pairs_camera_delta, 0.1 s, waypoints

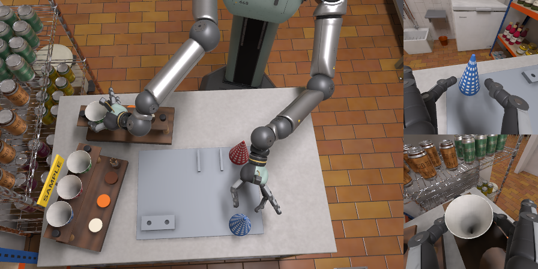R -370 -76 1207, -74 -19 65, 50 -80 34, 66, tips 0 -45 145, 23 94 137, 0 38 146, -23 89 140. L 152 237 1119, -19 97 18, -98 -21 8, 53, tips 0 36 145, 23 -102 129, 0 -34 147, -23 -102 129. Base. Camera 1255, 1 -39 -92

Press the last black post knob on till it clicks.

R: position x=-1 y=-1 z=-3 rotation rx=+0.1 ry=+0.2 rz=-0.7 grip=-14 thumb thumb_x=+0 thumb_y=+3 thumb_z=+0 index index_x=+0 index_y=+1 index_z=-1 middle middle_x=+0 middle_y=-5 middle_z=+0 ring ring_x=+0 ring_y=+5 ring_z=-4 | L: position x=-4 y=+12 z=+0 grip=-6 thumb thumb_x=+0 thumb_y=-3 thumb_z=-1 index index_x=+0 index_y=+1 index_z=+0 middle middle_x=+0 middle_y=+5 middle_z=-1 ring ring_x=+0 ring_y=+0 ring_z=+0 | base forward=+0 left=+0 turn_left=+0.0
